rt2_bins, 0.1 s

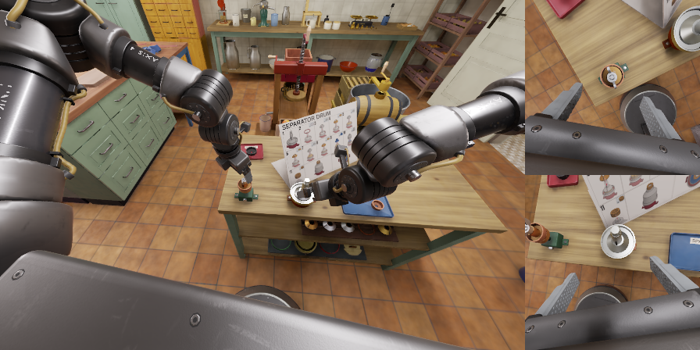R 452 -98 203, 46 20 -86, 41 -91 0, 110. L 489 163 197, 22 -6 -97, -56 -82 -8, 90. Base. Camera 125 14 645, 62 12 -77, 18 -98 0

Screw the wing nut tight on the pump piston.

0 128 128 128 128 128 128 0 125 129 133 126 121 128 3 128 128 128
